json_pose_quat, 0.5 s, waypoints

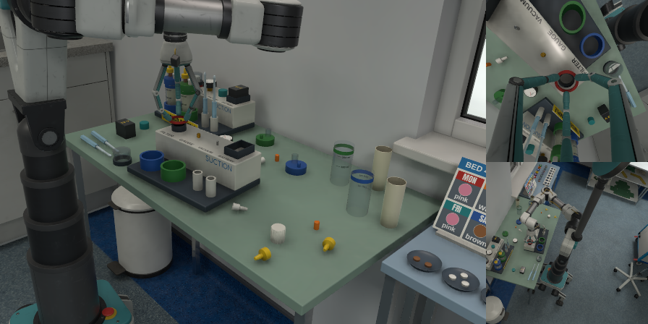R 354 -17 937, 0 0 -100, -50 87 0, 39, tips 0 -25 199, 21 13 199, -25 12 199. Base. Camera -241 -1096 1394, 55 72 -44, 80 -59 3
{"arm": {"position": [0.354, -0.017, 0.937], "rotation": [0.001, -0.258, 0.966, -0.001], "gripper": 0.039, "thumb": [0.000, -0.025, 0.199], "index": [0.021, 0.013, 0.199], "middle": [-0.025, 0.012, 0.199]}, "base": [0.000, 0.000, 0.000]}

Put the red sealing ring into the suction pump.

{"arm": {"position": [0.355, -0.016, 0.930], "rotation": [-0.004, -0.258, 0.966, 0.000], "gripper": 0.024, "thumb": [0.000, -0.021, 0.198], "index": [0.016, 0.009, 0.198], "middle": [-0.019, 0.010, 0.198]}}
